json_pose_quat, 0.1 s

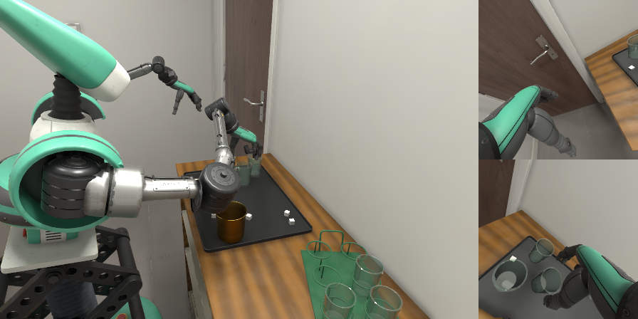R 589 50 933, 0 0 -100, 99 -11 0, 76, tips 15 1 124, 24 93 126, 7 93 125, -10 40 66, -22 39 59. L 504 417 1022, 0 0 -100, -100 -7 0, 96, tips 15 12 123, 21 -104 125, 4 -107 126, -13 -107 122, -28 -103 103. Base. Camera 117 -775 1387, 43 79 -44, 88 -47 2
{"right": {"position": [0.589, 0.050, 0.933], "rotation": [0.001, 0.745, 0.667, 0.001], "gripper": 0.076, "thumb": [0.015, 0.001, 0.124], "index": [0.024, 0.093, 0.126], "middle": [0.007, 0.093, 0.125], "ring": [-0.010, 0.040, 0.066], "little": [-0.022, 0.039, 0.059]}, "left": {"position": [0.504, 0.417, 1.022], "rotation": [0.002, 0.730, -0.683, 0.000], "gripper": 0.096, "thumb": [0.015, 0.012, 0.123], "index": [0.021, -0.104, 0.125], "middle": [0.004, -0.107, 0.126], "ring": [-0.013, -0.107, 0.122], "little": [-0.028, -0.103, 0.103]}, "base": [0.000, 0.000, 0.000]}

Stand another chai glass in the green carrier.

{"right": {"position": [0.589, 0.044, 0.913], "rotation": [0.001, 0.744, 0.668, 0.001], "gripper": 0.067, "thumb": [0.015, 0.008, 0.124], "index": [0.024, 0.088, 0.126], "middle": [0.007, 0.087, 0.125], "little": [-0.021, 0.039, 0.060]}, "left": {"position": [0.504, 0.416, 1.022], "index": [0.021, -0.106, 0.124], "little": [-0.028, -0.105, 0.103]}}
